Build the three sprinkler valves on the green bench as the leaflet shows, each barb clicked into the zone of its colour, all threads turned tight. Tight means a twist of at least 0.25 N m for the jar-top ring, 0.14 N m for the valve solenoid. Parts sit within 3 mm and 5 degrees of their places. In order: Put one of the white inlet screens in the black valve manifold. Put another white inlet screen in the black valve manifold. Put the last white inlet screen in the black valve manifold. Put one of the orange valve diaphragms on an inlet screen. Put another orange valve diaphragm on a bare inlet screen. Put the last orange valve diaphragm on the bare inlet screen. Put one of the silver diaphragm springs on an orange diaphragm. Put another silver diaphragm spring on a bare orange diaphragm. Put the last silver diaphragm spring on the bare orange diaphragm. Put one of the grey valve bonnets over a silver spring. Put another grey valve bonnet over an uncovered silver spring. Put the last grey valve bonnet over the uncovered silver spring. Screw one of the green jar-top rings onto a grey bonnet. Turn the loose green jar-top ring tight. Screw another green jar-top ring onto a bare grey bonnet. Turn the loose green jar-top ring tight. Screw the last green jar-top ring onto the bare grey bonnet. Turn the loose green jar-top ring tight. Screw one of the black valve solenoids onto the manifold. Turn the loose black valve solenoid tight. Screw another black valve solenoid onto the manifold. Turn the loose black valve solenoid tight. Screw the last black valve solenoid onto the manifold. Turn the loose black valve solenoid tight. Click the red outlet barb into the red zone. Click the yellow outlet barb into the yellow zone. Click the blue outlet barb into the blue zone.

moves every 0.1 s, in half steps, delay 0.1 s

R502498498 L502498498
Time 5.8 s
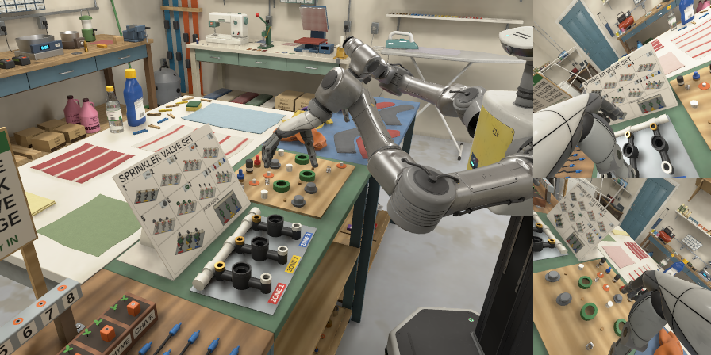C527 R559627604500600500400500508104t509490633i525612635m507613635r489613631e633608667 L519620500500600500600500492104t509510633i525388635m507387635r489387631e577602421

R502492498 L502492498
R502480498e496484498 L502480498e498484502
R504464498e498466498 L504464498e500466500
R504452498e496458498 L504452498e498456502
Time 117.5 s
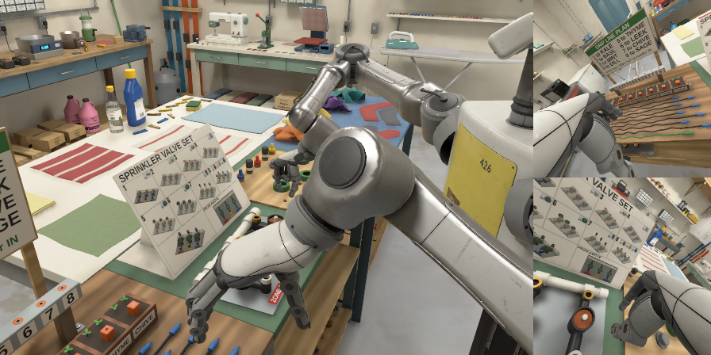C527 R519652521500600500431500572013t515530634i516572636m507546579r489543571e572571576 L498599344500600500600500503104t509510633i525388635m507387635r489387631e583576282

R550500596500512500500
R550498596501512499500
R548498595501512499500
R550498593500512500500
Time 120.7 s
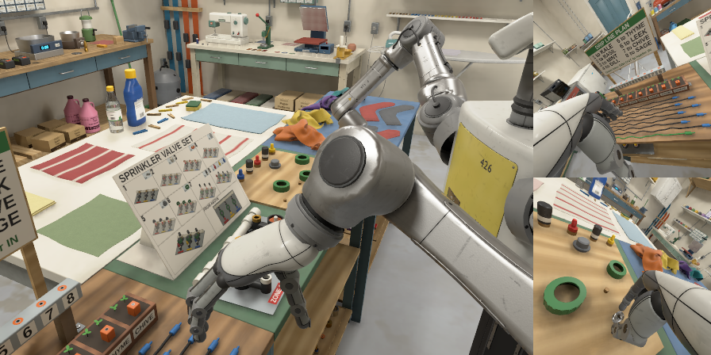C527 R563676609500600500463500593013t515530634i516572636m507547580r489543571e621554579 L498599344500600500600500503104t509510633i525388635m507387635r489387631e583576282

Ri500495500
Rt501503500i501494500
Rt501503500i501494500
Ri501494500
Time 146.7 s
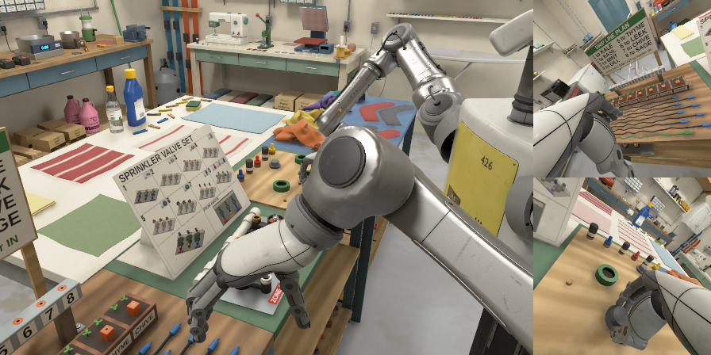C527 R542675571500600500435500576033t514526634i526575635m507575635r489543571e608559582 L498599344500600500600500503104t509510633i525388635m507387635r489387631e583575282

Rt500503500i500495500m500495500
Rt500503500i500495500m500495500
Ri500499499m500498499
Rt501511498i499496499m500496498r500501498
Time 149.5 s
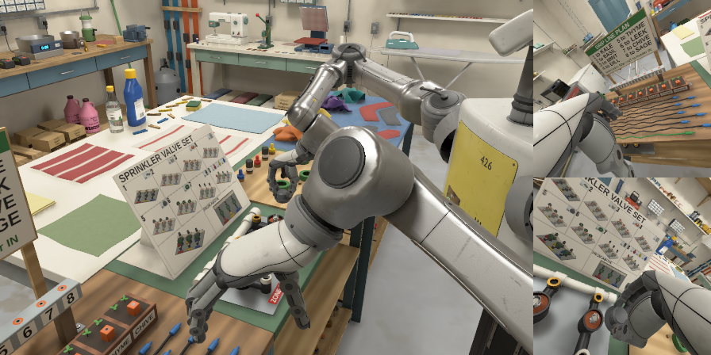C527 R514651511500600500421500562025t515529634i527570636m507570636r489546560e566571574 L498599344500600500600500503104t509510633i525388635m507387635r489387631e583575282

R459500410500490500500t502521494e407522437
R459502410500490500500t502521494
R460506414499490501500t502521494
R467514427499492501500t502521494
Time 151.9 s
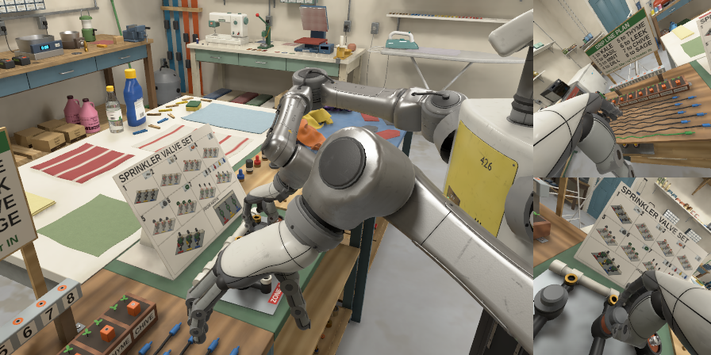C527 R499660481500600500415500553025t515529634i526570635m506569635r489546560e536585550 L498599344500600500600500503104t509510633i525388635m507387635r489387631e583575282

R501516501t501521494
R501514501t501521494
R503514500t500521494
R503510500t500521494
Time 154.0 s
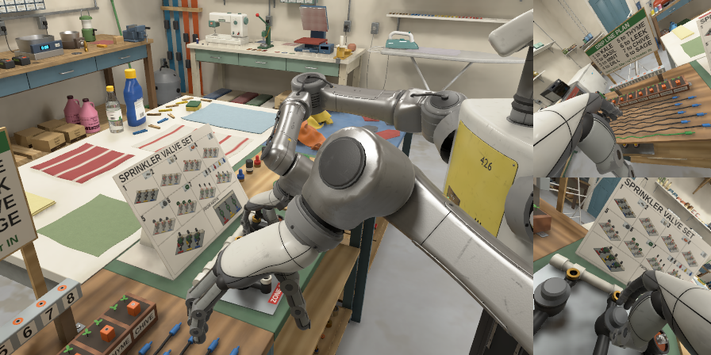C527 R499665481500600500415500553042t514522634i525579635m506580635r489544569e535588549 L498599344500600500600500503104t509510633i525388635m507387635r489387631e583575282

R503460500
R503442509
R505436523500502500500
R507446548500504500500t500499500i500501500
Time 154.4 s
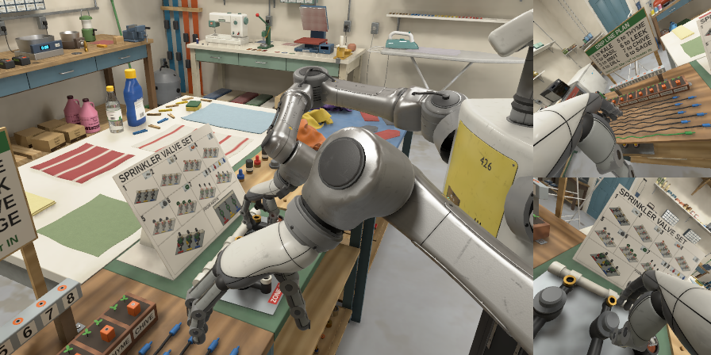C527 R499656482500600500415500553040t514522634i525579635m506579635r489544571e536583551 L498599343500600500600500503104t509510633i525388635m507387635r489387631e583575282

R509466582500508500500
R511484605500510500500
R514494611500510500500
R514498611501510499500
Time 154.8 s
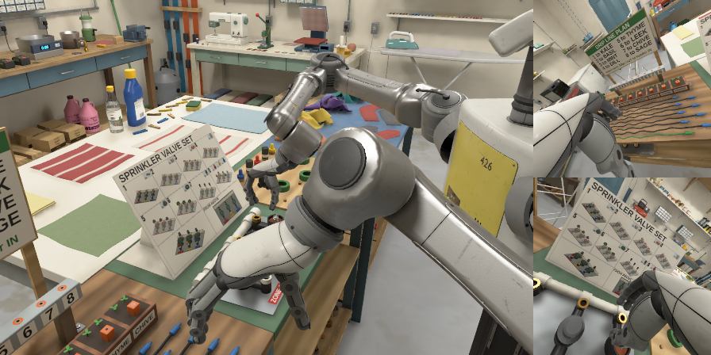C527 R501650501500600499418500558042t514522634i525580635m506579635r489544571e549576563 L498599344500600500600500503104t509510633i525388635m506387635r489387631e583575282

R512498609501510499500
R511498608500510500500
R512498609501512501500
R514498608501512501500
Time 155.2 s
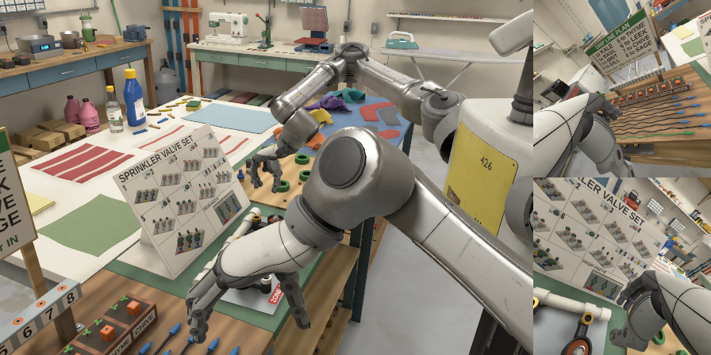C527 R503650525500600500423500564042t514521634i525580635m506579635r489544571e569571575 L498599344500600500600500503104t509510633i525388635m507387635r489387631e583575282

R514498608500510500500
R513498606500510500500
R511498608501510501500
R512498609501510501500
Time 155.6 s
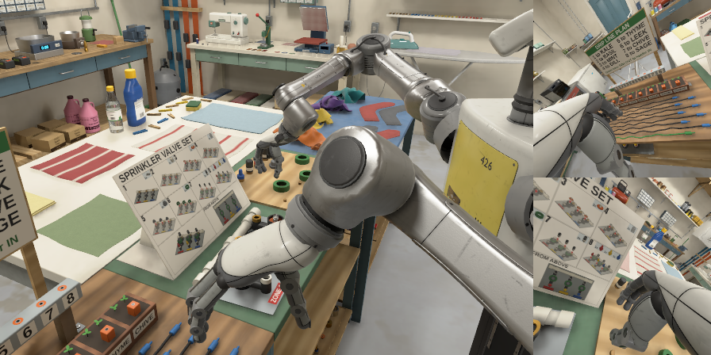C527 R505650549500600500428500570042t514521634i525580635m506579635r489544571e586566580 L498599344500600500600500503104t509510633i525388635m507387635r489387631e583575282

R514498608500510500500
R514498608500510500500
R513498606501510501500
R513496606501512501500
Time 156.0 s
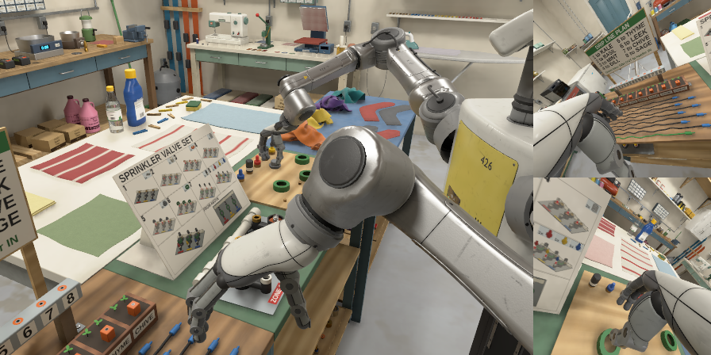C527 R508650573500600500434500575042t514521634i525580635m506579635r489544571e598562582 L498599344500600500600500503104t509510633i525388635m507387635r489387631e583575282

R513498606501512501500
R513500606501510501500
R513502606501510501500
R513510601501510501500
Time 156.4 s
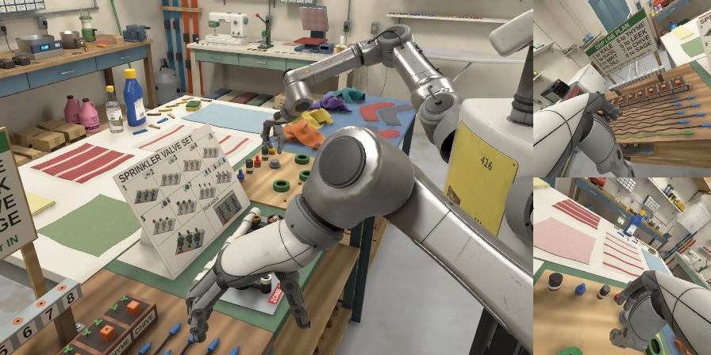C527 R510650597500600500440500580042t514521634i525580635m506579635r489544571e603560582 L498599344500600500600500503104t509510633i525388635m507387635r489387631e583575282

R513522592501508501500
R511536575501508501500
R507550554501506501500
R505556531e469524502
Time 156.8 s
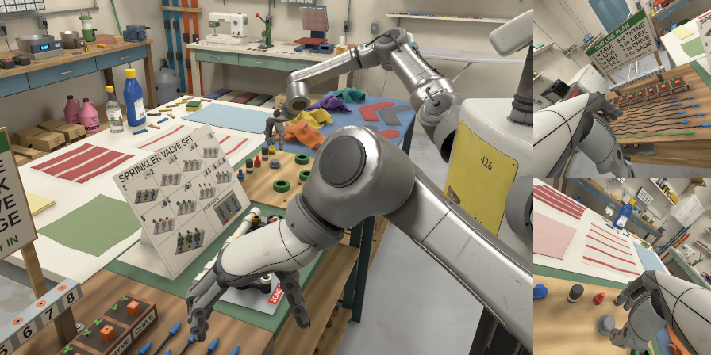C527 R512659618500600500446500584042t514521634i525580635m506579635r489544571e600564583 L498599344500600500600500503104t509510633i525388635m507387635r489387631e583575282

R504554513501502501500
R501538501
R503518497
hold
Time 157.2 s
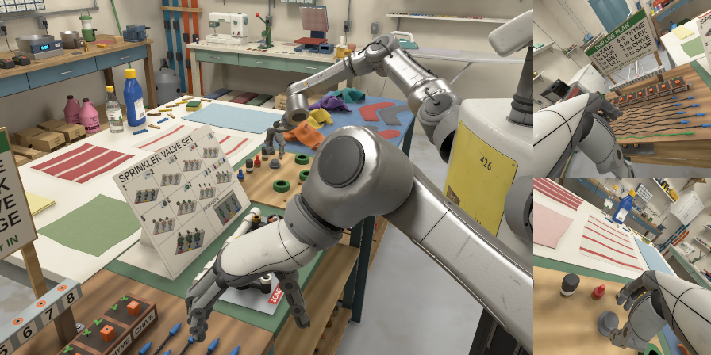C527 R512667620500600500446500584042t514521634i525580635m506579635r489544571e597567583 L498599344500600500600500503104t509510633i525388635m507387635r489387631e583576282

hold
hold
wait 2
R500498494
hold
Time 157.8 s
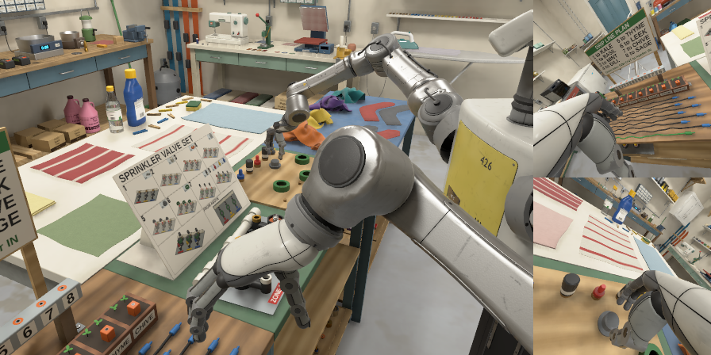C527 R512667620500600500446499584042t514521634i525580635m506579635r489544571e596567583 L498599344500600500600500503104t509510633i525388635m507387635r489387631e583576282

R502496496
hold
hold
R503512500
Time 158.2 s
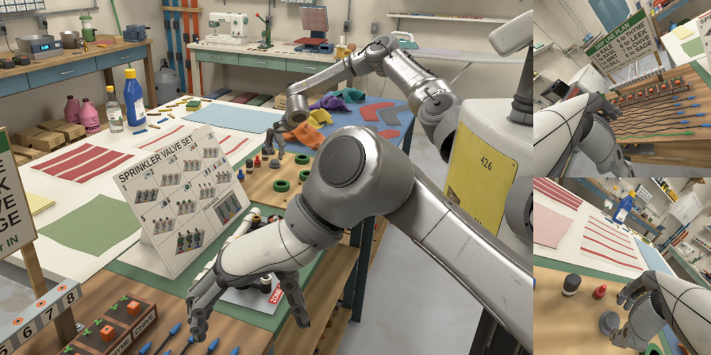C527 R512667619500600500446499584042t514521634i525580635m506579635r489544571e596567583 L498599344500600500600500503104t509510633i525388635m507387635r489387631e583576282

R503528500
R501534499
R501530499
R501516499500500500500
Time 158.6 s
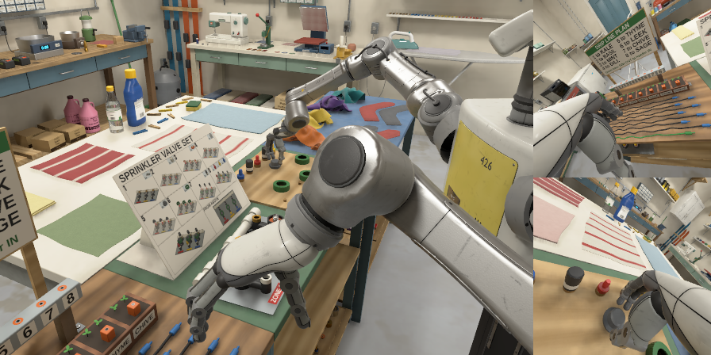C527 R512673619500600500446500584042t514521634i525580635m506579635r489544571e594569583 L498599344500600500600500503104t509510633i525388635m507387635r489387631e583576282

hold
hold
Rt500501500i500498500m500498500
Rt501504500i500495500m500495500
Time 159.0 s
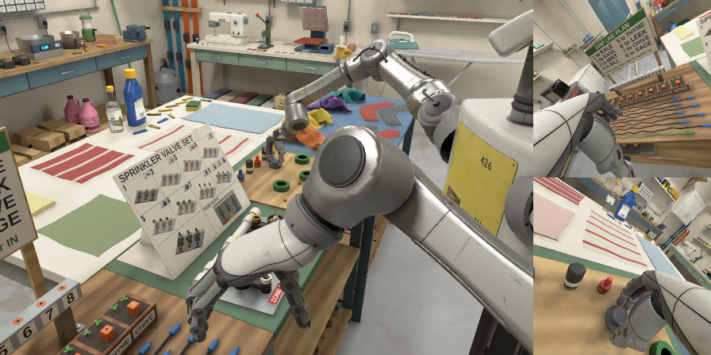C527 R512675619500600500446500584042t514521634i525580635m506579635r489544571e593571583 L498599344500600500600500503104t509510633i525388635m507387635r489387631e583576282

Rm500495500
Rt501504500i500495500m500495500
Rt501503500i500495500m500495500
Rt500503500i500495500m500495500
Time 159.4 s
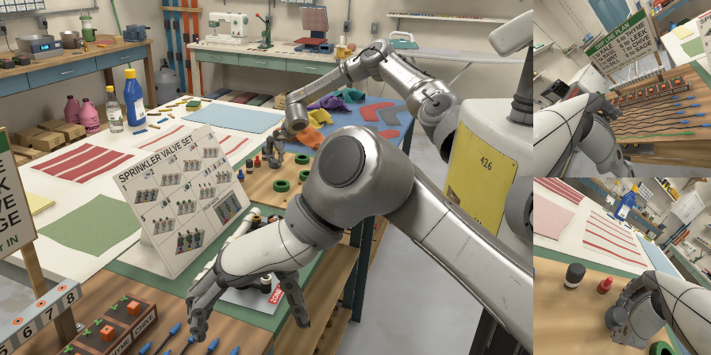C527 R512675619500600500446500584032t514526634i525574635m506573636r489544571e593571583 L498599344500600500600500503104t509510633i525388635m507387635r489387631e583576282

Rt501503500i500495500m500495500
Rt500499500i500495500m500499500
Rt500504499i500498499m500498499
Rt501513497i499495498m500494497r500500498
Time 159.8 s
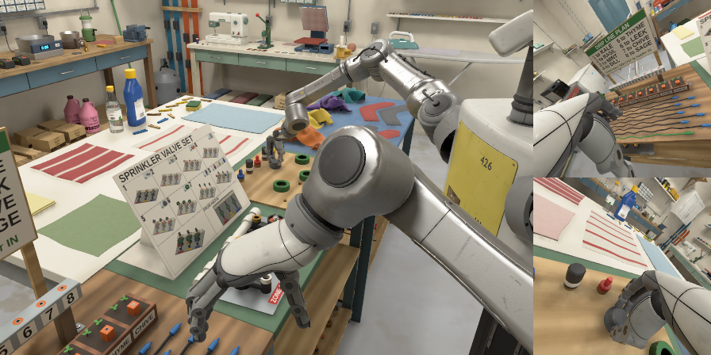C527 R512675619500600500446500584028t514525634i526569636m506570636r489544571e593571583 L498599344500600500600500503104t509510633i525388635m507387635r489387631e583576282

Rt502522494i499493497m500491496r500500497
Rt502522494i499491497m500490496r500500497
Rt502521494i499490497r500500497
Rt502520494r500500497
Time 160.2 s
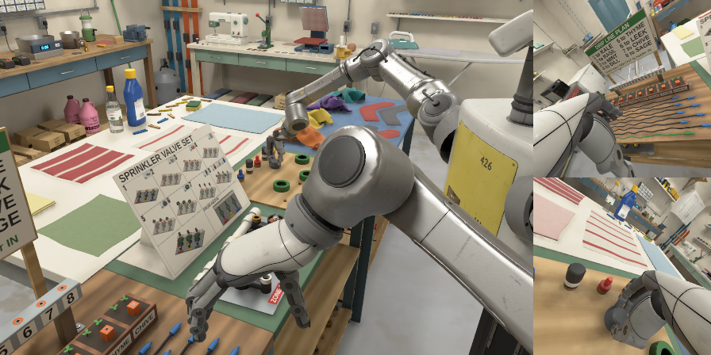C527 R512675619500600500446500584025t515528633i526569635m507569635r489544568e593571583 L498599344500600500600500503104t509510633i525388635m507387635r489387631e583576282

Rt502520494r500500497
Rt502520494m499490496r500501497
Rt502520495r500501497
R503492497t502520495r500501497
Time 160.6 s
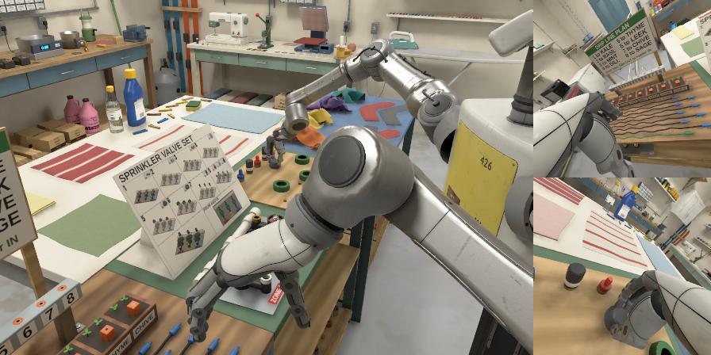C527 R512675619500600500446500584025t515528633i526569635m506569635r489544564e593571583 L498599344500600500600500503104t509510633i525388635m507387635r489387631e583576282

R503466494t502520494r500501497
R502436490t502520494
R501416472500496500500t502520494r500501499
R501410452499494499500t502520494r500501499
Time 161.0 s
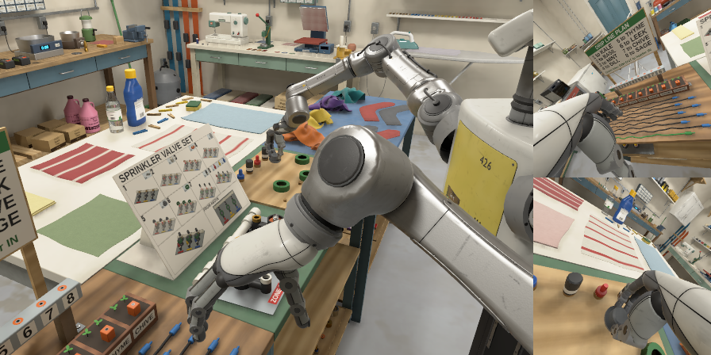C527 R512666618500600501446499584024t515528634i526569635m506569635r489545561e596567583 L498599344500600500600500503104t509510633i525388635m507387635r489387631e583576282

R501422428499492499500t502520494
R500444409500490500500t501520494
R499468397500488500500t501520494
R497484392499486499500t501520494
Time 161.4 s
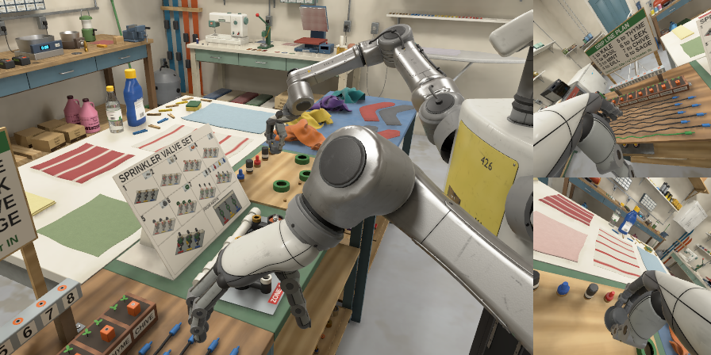C527 R512651601499600501441499580024t515528634i526569635m506569635r489546560e604560582 L498599344500600500600500503104t509510633i525388635m507387635r489387631e583576282

R499494388499486499500t501520494
R499498388499488499500t501520494
R499500388499488499500t501520494
R499500388499486499500t501520494
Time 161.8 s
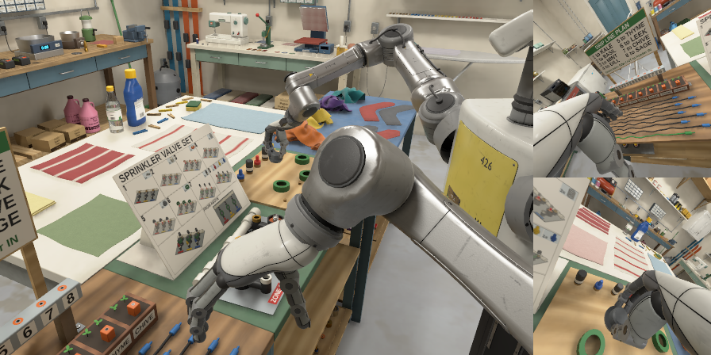C527 R511650577500600501433499574024t515528634i526569635m506569635r489546560e604559582 L498599344500600500600500503104t509510633i525388635m507387635r489387631e583576282

R499498388497486500500t501520494
R499500388499486499500t501520494i498490497
R500500390499486499500t501520494e446514496
R500498390499488499500t501520494m500490496e437514491
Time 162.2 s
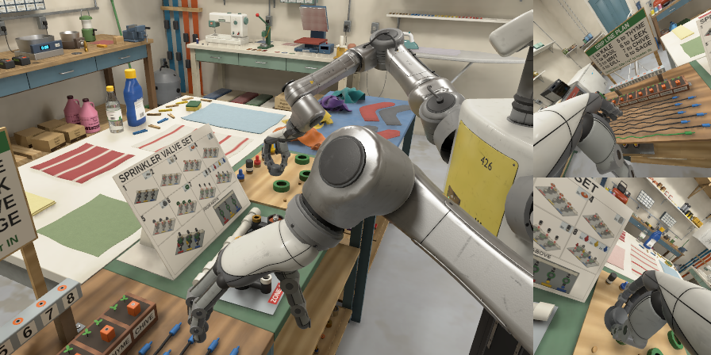C527 R511650553500600501426500567024t515528634i526569635m506569635r489546560e596562582 L498599344500600500600500503104t509510633i525388635m507387635r489387631e583576282

R499498391500488500500t501520494
R499500391500486500500t501520494
R499502391500486500500t501520494
R499506394499488499500t501520494
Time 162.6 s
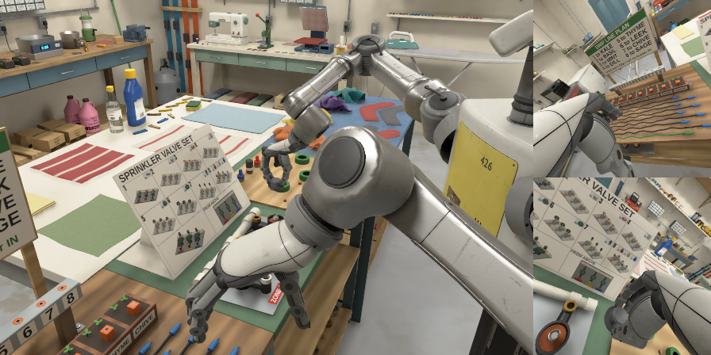C527 R510650529499600501419499559025t515528634i526569635m506569635r489546560e582566579 L498599344500600500600500503104t509510633i525388635m507387635r489387631e583576282

R500512407499490499500t501520494
R501520425500490500500t501520494
R503532456t501520494
R505536482499498499500t501520494e472518488
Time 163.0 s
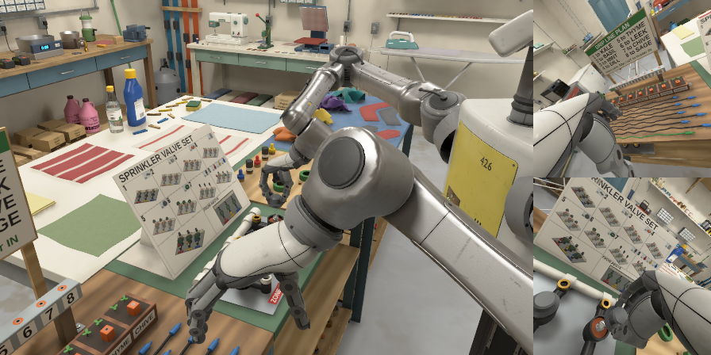C527 R510654510500600501415499553025t515528634i526569635m506569635r489546560e565573573 L498599344500600500600500503104t509510633i525388635m507387635r489387631e583575282

R503522497t501520494e486510491
R501506499t501520494
Rt501520494
Rt501520494
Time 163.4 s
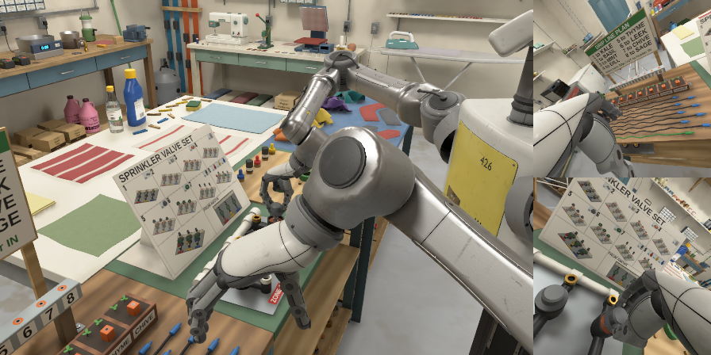C527 R510659509501600500415500553025t515528634i526569635m506569635r489546560e561576571 L498599344500600500600500503104t509510633i525388635m507387635r489387631e583575282

R501498501t501520494
Rt501520494
R503500503t501520494
R501500504t501520494
Rt501520494
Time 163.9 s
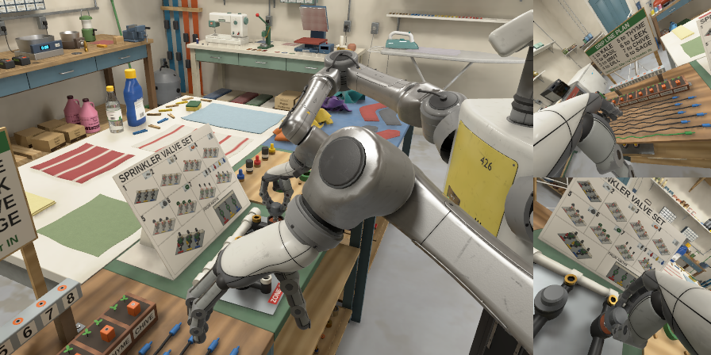C527 R510659509501600500415500553025t515528634i526569635m506569635r489546560e561576571 L498599344500600500600500503104t509510633i525388635m507387635r489387631e583575282

Rt501520494
R503498500t501520494
Rt501520494
Rt501520494
R501502499t501520494
R503508497t501520494
R503512500t501520494
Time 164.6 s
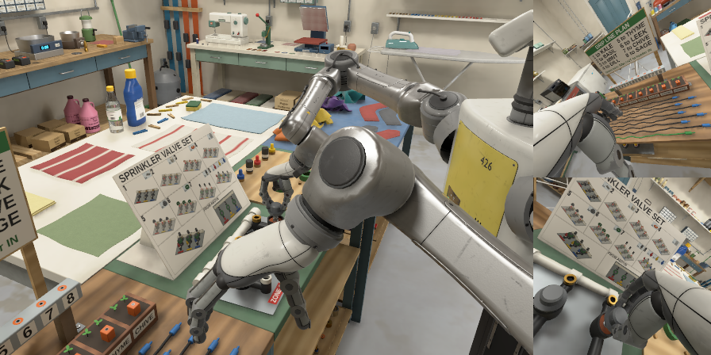C527 R510659509501600500415500553025t515528634i526569635m506569635r489546560e561576571 L498599344500600500600500503104t509510633i525388635m507387635r489387631e583575282

R503514500t501520494
R503516500t501520494
R503522500500500500500t500520494
R501524501t500520494
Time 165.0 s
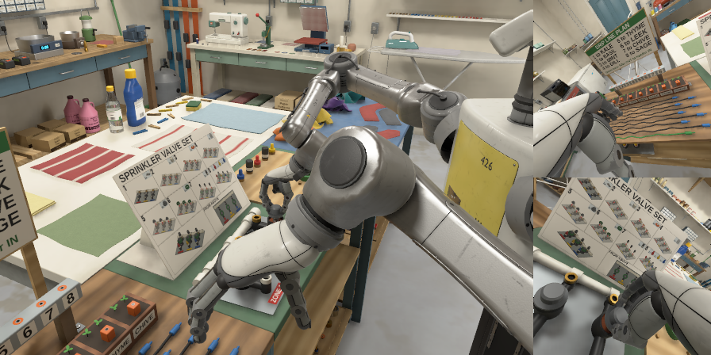C527 R510661509500600500415500553024t515529633i526569635m506569635r489546560e561578571 L498599344500600500600500503104t509510633i525388635m506387635r489387631e583575282

R503512500t500520494
Rt500520494
R504506502t500520495
Rt500520495i498489497m500490497
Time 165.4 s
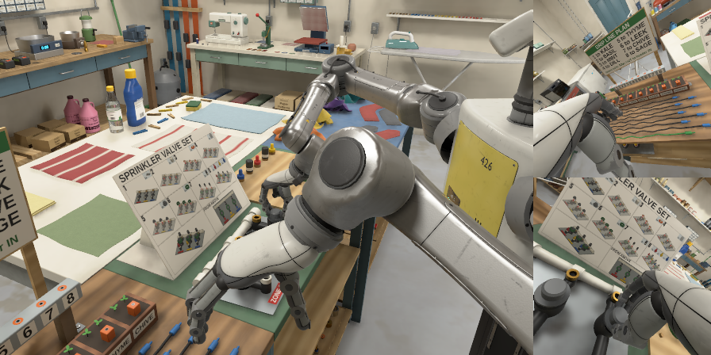C527 R510664509500600500415500553024t515529633i526570635m506569635r489546560e560580571 L498599344500600500600500503104t509510633i525388635m507387635r489387631e583575282

Rt500520495
R504504502t500520494
R504500502t500520495
R503498500t500520495
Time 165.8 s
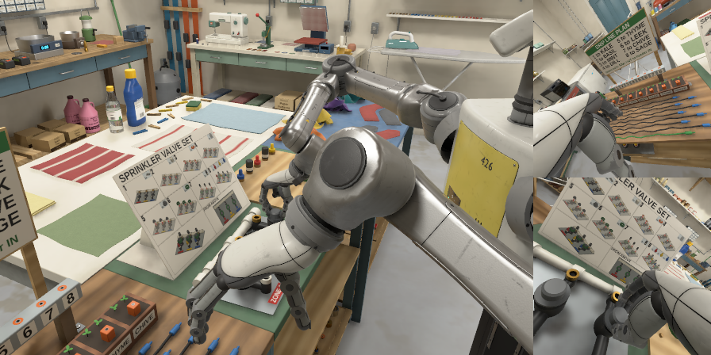C527 R510664509500600500415500553025t515529634i526570635m507569635r489546560e560580571 L498599344500600500600500503104t509510633i525388635m507387635r489387631e583575282

Rt500520495
R501498501t500520494
R500498500t500520494
Rt500520494
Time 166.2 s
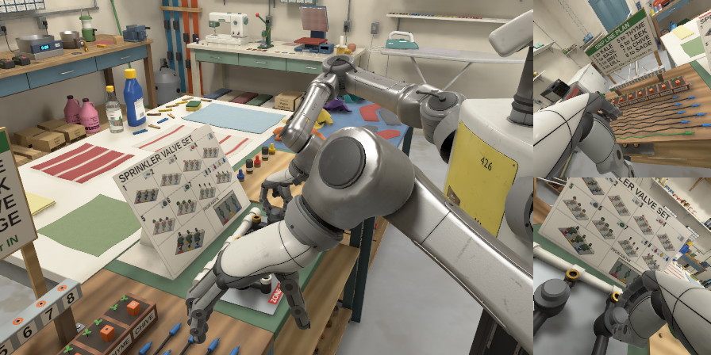C527 R510664509500600500415500553024t515528634i525570635m507569635r489546560e560579571 L498599344500600500600500503104t509510633i525388635m507387635r489387631e583575282

R501500499t500520494
R503502500t500520494
R503502500t500520494
R503502500t500520494
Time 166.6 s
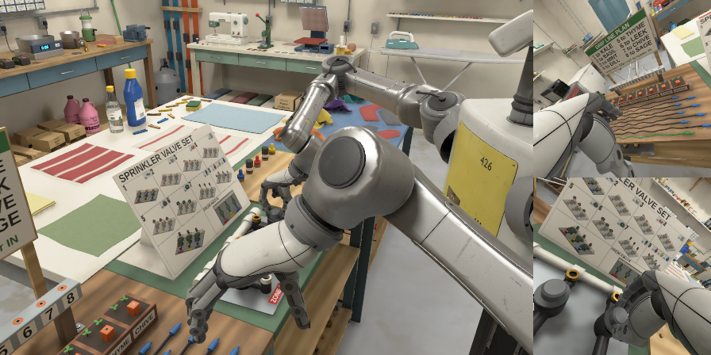C527 R510664509500600500415500553025t515528634i525570635m507569635r489546560e560580571 L498599344500600500600500503104t509510633i525388635m507387635r489387631e583575282

R503502500t500520494
Rt500520494
R503500500t500520494
Rt500520494
Rt500520494
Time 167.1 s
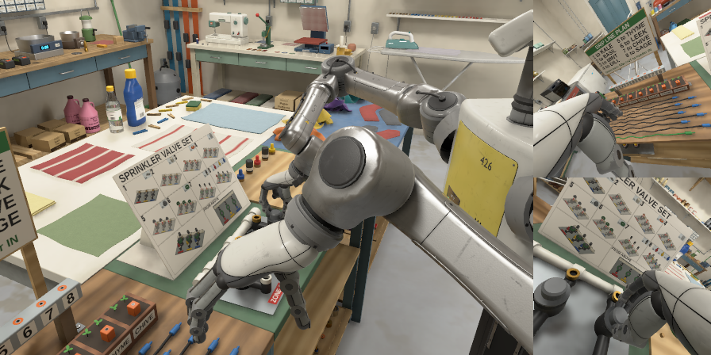C527 R510665509500600500415500553024t515529634i525570635m507569635r489546560e559580571 L498599344500600500600500503104t509510633i525388635m507387635r489387631e583575282

Rt500520494
Rt500520494
Rt500520494
Rt500520494
R504498499t500520494
Rt500520494
Rt500520494
Rt500520494
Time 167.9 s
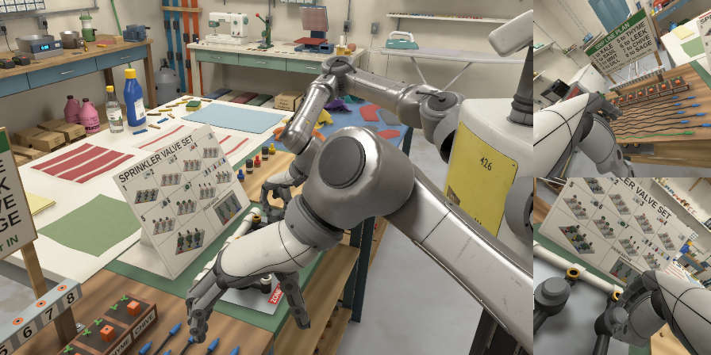C527 R510665509500600500415500553024t515529634i525570635m507569635r489546560e559580571 L498599344500600500600500503104t509510633i525388635m507387635r489387631e583575282

Rt500516495i499491497m500492497
Rt500506499i500497499m500497499
Rt500499500i500501500m500501500
hold
Rt500499500
Ri500501500m500501500
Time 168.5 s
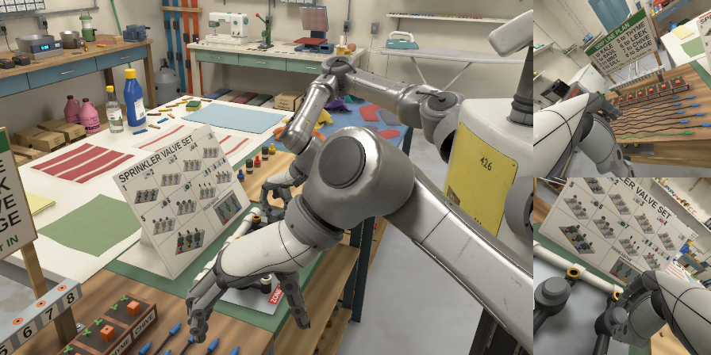C527 R510665509500600500415500553028t515527634i526571635m507571636r489546560e559580571 L498599344500600500600500503104t509510633i525388635m507387635r489387631e583575282

Rt500498500i500502500m500502500
Rt499494500i500508500m500508500r500499503
Rm500508500r500499506
Rt500497500i500505500m500506500r500499506
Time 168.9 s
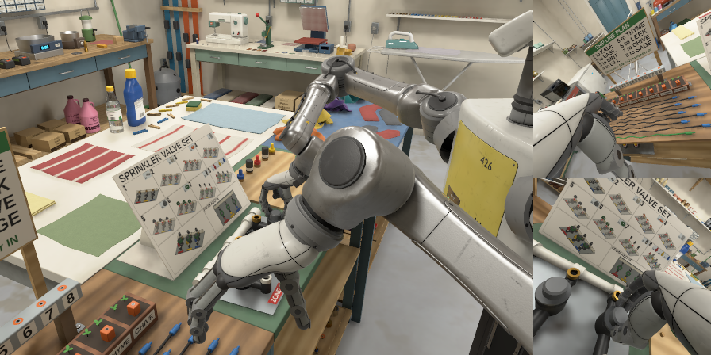C527 R510665509500600500415500553033t514525634i526574635m507574636r489546560e559580571 L498599344500600500600500503104t509510633i525388635m507387635r489387631e583575282

Rm500501500r500499506
Rt500501500r500499505
R501496501r500499504
R501476501r500499503
